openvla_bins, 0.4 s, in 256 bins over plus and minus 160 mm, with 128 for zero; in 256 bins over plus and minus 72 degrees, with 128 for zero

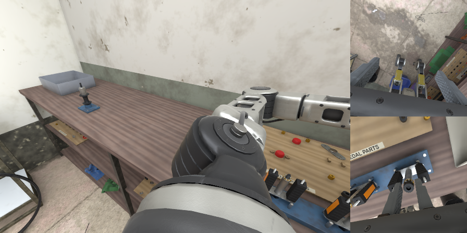R 437 197 310, 0 85 53, 74 35 -57, 26. L -426 130 -19, 0 85 52, 27 -50 82, 110. Base. Head -74 32. Camera 458, 0 -85 -52

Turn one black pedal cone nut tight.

128 128 128 128 58 85 60 128 128 128 128 128 128 255 128 128 128 128 128
